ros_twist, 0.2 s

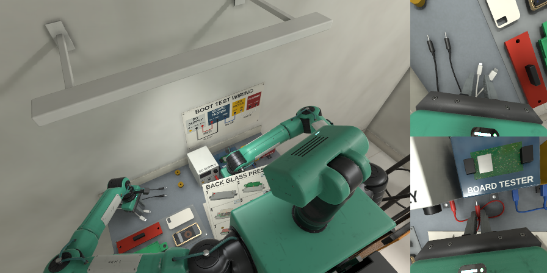R 474 -38 51, 21 1 -98, 1 -100 -1, 9. L 528 410 39, -12 -17 -98, -81 58 0, 23. Base. Camera -43 288 1108, 59 -24 -77, -43 -90 -5

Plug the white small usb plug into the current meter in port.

right_twist: {linear: {x: 0.016, y: 0.001, z: -0.006}, angular: {x: -0.07, y: 0.00, z: 0.00}}
right_gripper: {position: 0.001}
left_twist: {linear: {x: 0.000, y: 0.000, z: 0.000}, angular: {x: 0.00, y: 0.00, z: 0.00}}
left_gripper: {position: 0.023}
cmd_vel: {linear: {x: 0.000, y: 0.000}, angular: {z: 0.00}}
